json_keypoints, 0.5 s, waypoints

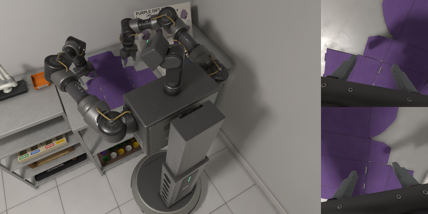R 618 -75 91, 0 7 -100, 30 -95 -6, 82. L 637 202 65, -1 -10 -100, 4 -99 10, 82. Base. Camera -370 346 1091, 47 -33 -82, -54 -84 3
{"right": {"points": [617.9, -82.4, 210.7, 602.2, -26.0, 94.2, 632.8, -123.1, 87.7]}, "left": {"points": [638.8, 213.6, 184.0, 639.5, 151.3, 69.5, 635.1, 252.7, 59.7]}, "base": [0.0, 0.0, 0.000]}

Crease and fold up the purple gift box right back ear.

{"right": {"points": [634.0, -94.6, 171.1, 637.8, -36.9, 54.9, 630.7, -135.4, 48.0]}, "left": {"points": [655.6, 207.4, 171.3, 651.5, 150.0, 55.0, 658.5, 248.5, 48.2]}}
